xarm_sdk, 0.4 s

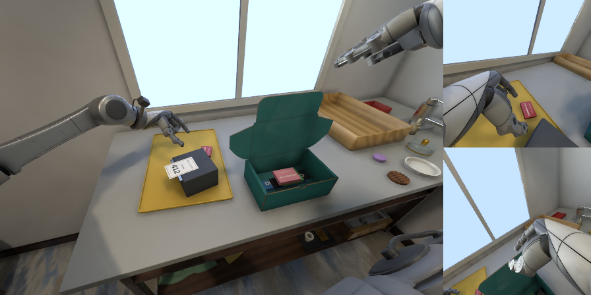R 402 -413 382, 64 41 -64, 54 -84 0, 12, tips 15 30 134, 16 71 135, 7 47 80, -11 44 72. L 659 -109 109, -32 -59 -74, -90 44 3, 40, tips 12 -12 134, 16 -90 135, 7 -47 80, -11 -44 71. Base. Head -22 38. Camera 134 -35 462, 73 -30 -62, -38 -92 0
right.set_servo_cartesian([401.7, -412.9, 381.7, 180.0, -50.0, 32.8])
right.set_gripper_position(101)
right.move_thumb(15.2, 30.5, 134.3)
right.move_index(16.3, 71.1, 135.3)
right.move_middle(7.1, 47.1, 80.5)
right.move_ring(-11.0, 43.6, 71.5)
left.set_servo_cartesian([659.2, -108.8, 108.8, 177.5, -42.2, -114.4])
left.set_gripper_position(331)
left.move_thumb(12.2, -11.8, 134.0)
left.move_index(16.1, -89.7, 135.3)
left.move_middle(7.0, -47.1, 79.8)
left.move_ring(-10.7, -43.6, 71.1)
base.move(0.0, 0.0, 0.0)
head.move(-22.5, 38.1)

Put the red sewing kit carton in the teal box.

right.set_servo_cartesian([401.6, -412.9, 381.8, 179.9, -50.0, 32.9])
right.set_gripper_position(103)
right.move_thumb(15.9, 30.2, 134.4)
right.move_index(16.3, 71.3, 135.6)
right.move_middle(7.0, 47.0, 80.1)
right.move_ring(-10.9, 43.5, 71.2)
left.set_servo_cartesian([686.0, -142.8, 62.5, 178.2, -43.5, -115.9])
left.move_thumb(12.1, -11.9, 133.9)
left.move_index(16.0, -89.9, 135.3)
left.move_middle(7.0, -47.0, 79.3)
left.move_ring(-10.7, -43.7, 71.0)
base.move(0.1, 0.0, 0.0)
